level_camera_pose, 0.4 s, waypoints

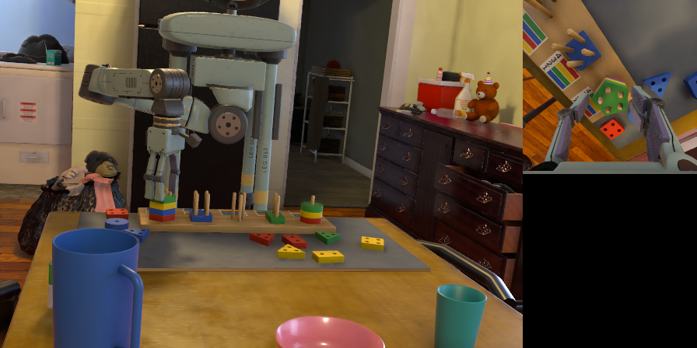R -197 356 1464, 0 100 0, -40 0 -92, 68. Base. Camera 451, 2 20 98, 100 -8 0
R451589616500600500460500408068 B500500500

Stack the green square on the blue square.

R448580606500600500472500404062
